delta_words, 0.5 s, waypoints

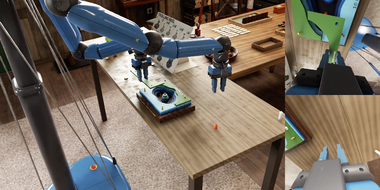R 301 707 1101, 0 100 0, 99 0 14, 29. L -58 729 1294, 0 100 0, -89 1 -45, 24. Base. Camera 830, -4 54 84, 100 8 0

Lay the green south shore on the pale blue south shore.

R left 1 away 1 tipaway 0 L right 30 up 10 near 120 ccw 1 close 24 B500500500
